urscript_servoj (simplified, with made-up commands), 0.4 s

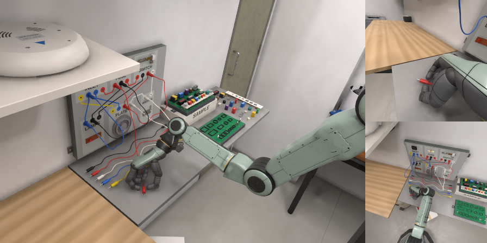R joints -37 22 76 45 -87 -34, 388 459 -2, -48 6 -88, 12 99 0, 8, tips 22 37 128, 23 77 131, 8 53 90, -13 48 80. Torso joints 732. Base. Camera -302 610 790, 78 -29 -55, -26 -96 13
servoj([-0.6532, 0.3802, 1.3200, 0.7777, -1.5156, -0.5941])
rq_move(236)
set_thumb([0.022, 0.037, 0.128])
set_index([0.023, 0.077, 0.131])
set_middle([0.008, 0.053, 0.090])
set_ring([-0.013, 0.048, 0.080])
set_torso([0.732])
set_base([0.000, 0.000, 0.0000])

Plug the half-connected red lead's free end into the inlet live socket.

servoj([-0.6515, 0.3761, 1.3222, 0.7786, -1.5153, -0.5965])
rq_move(251)
set_thumb([0.022, 0.041, 0.128])
set_index([0.025, 0.071, 0.131])
set_middle([0.008, 0.052, 0.089])
set_ring([-0.013, 0.049, 0.080])
set_base([0.000, 0.000, 0.0001])
